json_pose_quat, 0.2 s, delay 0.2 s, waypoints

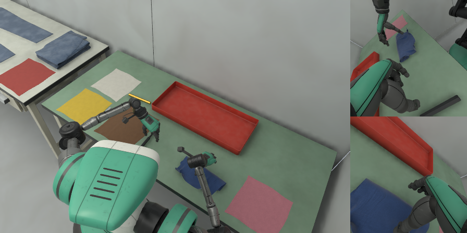R 497 -119 76, 1 0 -100, 99 -16 1, 96, tips 15 -11 123, 20 100 126, 4 104 125, -13 103 122, -27 98 106. L 498 196 105, 0 -1 -100, 6 100 -1, 39, tips 15 -10 125, 15 -84 126, 6 -43 75, -10 -41 66, -22 -39 59. Base. Camera -202 -317 1274, 58 31 -76, 49 -87 3
{"right": {"position": [0.497, -0.119, 0.076], "rotation": [0.003, 0.762, 0.647, 0.002], "gripper": 0.096, "thumb": [0.015, -0.011, 0.123], "index": [0.020, 0.100, 0.126], "middle": [0.004, 0.104, 0.125], "ring": [-0.013, 0.103, 0.122], "little": [-0.027, 0.098, 0.106]}, "left": {"position": [0.498, 0.196, 0.105], "rotation": [0.001, 0.028, 1.000, -0.005], "gripper": 0.039, "thumb": [0.015, -0.010, 0.125], "index": [0.015, -0.084, 0.126], "middle": [0.006, -0.043, 0.075], "ring": [-0.010, -0.041, 0.066], "little": [-0.022, -0.039, 0.059]}, "base": [0.000, 0.000, 0.000]}

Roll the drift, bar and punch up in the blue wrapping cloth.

{"right": {"position": [0.497, -0.119, 0.060], "rotation": [0.003, 0.761, 0.648, 0.003], "gripper": 0.076, "thumb": [0.015, 0.002, 0.124], "index": [0.021, 0.093, 0.125], "middle": [0.004, 0.092, 0.125], "ring": [-0.013, 0.092, 0.122], "little": [-0.028, 0.094, 0.107]}, "left": {"rotation": [0.004, 0.028, 1.000, -0.006], "ring": [-0.010, -0.041, 0.064]}}
